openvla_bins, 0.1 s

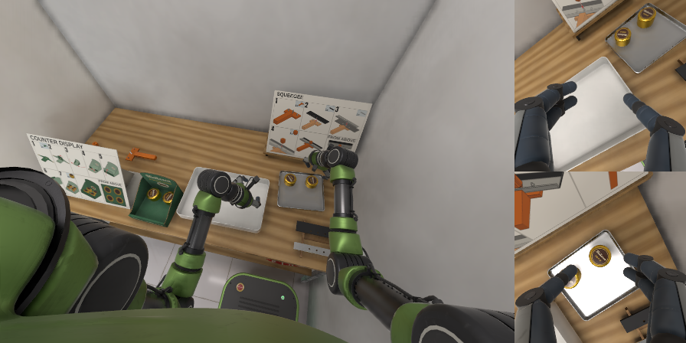R 264 -6 919, 18 31 93, 80 50 -32, 66, tips 0 -42 145, 12 41 146, -12 41 147. L -27 73 803, 22 -5 97, 65 75 -11, 67, tips 0 42 145, 12 -41 147, -12 -41 147. Base. Head 12 58. Camera 921, 0 -53 -85

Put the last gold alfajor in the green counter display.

128 132 135 128 128 129 134 128 128 128 128 128 128 128 128 128 128 128 128 128 128 128 136 128 128 128 128 128 128 128 128 128 128 128 128 128 128
